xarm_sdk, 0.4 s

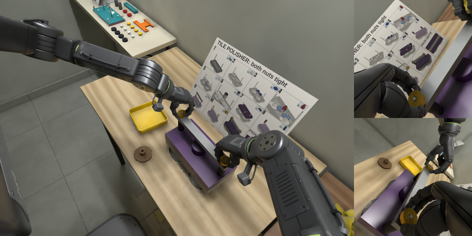R 497 -97 169, 0 0 -100, 3 100 0, 23, tips 13 21 104, 21 57 106, 5 58 105, -8 36 48, -18 35 43. L 505 115 168, 0 0 -100, -94 34 0, 23, tips 12 -21 104, 21 -56 105, 5 -57 105, -8 -35 48, -18 -35 43. Base. Camera 213 -239 724, 38 49 -79, 80 -60 0
right.set_servo_cartesian([497.1, -96.9, 169.3, 180.0, 0.1, 178.3])
right.set_gripper_position(246)
right.move_thumb(12.7, 21.2, 104.3)
right.move_index(20.6, 56.7, 105.7)
right.move_middle(4.9, 57.7, 105.1)
right.move_ring(-8.1, 35.6, 47.6)
right.move_little(-18.2, 34.9, 43.2)
left.set_servo_cartesian([504.7, 114.9, 167.9, -180.0, 0.0, -110.2])
left.set_gripper_position(238)
left.move_thumb(11.9, -21.0, 104.4)
left.move_index(20.8, -55.6, 105.3)
left.move_middle(5.4, -56.8, 104.9)
left.move_ring(-8.3, -35.2, 47.6)
left.move_little(-18.4, -35.1, 42.6)
base.move(0.0, 0.0, 0.0)

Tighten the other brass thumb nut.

right.set_servo_cartesian([497.3, -97.2, 169.1, 180.0, 0.2, 178.3])
right.set_gripper_position(83)
right.move_thumb(13.1, 39.8, 98.0)
right.move_index(18.7, 45.8, 102.0)
right.move_middle(4.9, 48.7, 101.4)
right.move_ring(-9.1, 36.6, 46.5)
right.move_little(-18.0, 35.3, 42.7)
left.set_servo_cartesian([504.6, 115.5, 167.7, -180.0, 0.0, -114.2])
left.set_gripper_position(64)
left.move_thumb(15.0, -51.7, 91.8)
left.move_index(17.8, -38.9, 99.4)
left.move_middle(4.4, -40.7, 97.9)
left.move_ring(-8.3, -36.1, 47.1)
left.move_little(-17.8, -34.4, 43.1)
base.move(-0.2, 0.0, 0.0)
